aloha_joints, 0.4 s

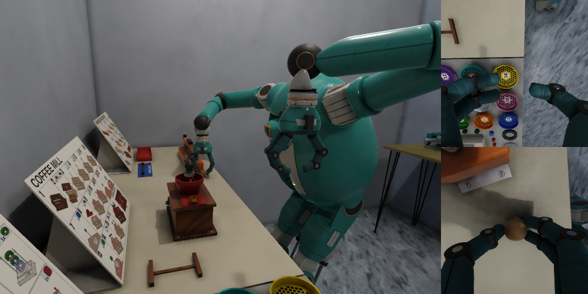R joints 63 80 -60 124 76 -76 -106, 375 -285 33, -3 0 -100, -97 24 3, 23, tips 0 -21 146, 12 20 147, -12 20 147. L joints 86 122 -60 132 -68 82 -149, 316 390 253, 1 0 -100, -100 7 -1, 35, tips 0 27 130, 12 -25 131, -12 -25 131. Torso joints 429. Base. Camera 632 866 442, -28 -93 -24, -96 28 2
[1.504, 2.124, -1.040, 2.309, -1.180, 1.438, -2.602, 0.28, 0.000, 0.027, 0.130, 0.012, -0.025, 0.131, -0.012, -0.025, 0.131, 1.095, 1.403, -1.054, 2.173, 1.323, -1.331, -1.846, 0.18, 0.000, -0.021, 0.146, 0.012, 0.020, 0.147, -0.012, 0.020, 0.147, 0.429, 0.000, 0.000, 0.000]

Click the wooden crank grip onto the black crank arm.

[1.504, 2.124, -1.040, 2.309, -1.180, 1.438, -2.603, 0.28, 0.000, 0.027, 0.130, 0.012, -0.025, 0.131, -0.012, -0.025, 0.131, 1.099, 1.403, -1.052, 2.176, 1.327, -1.336, -1.843, 0.05, 0.000, -0.007, 0.140, 0.012, 0.010, 0.143, -0.012, 0.010, 0.143, 0.429, 0.000, 0.000, 0.000]
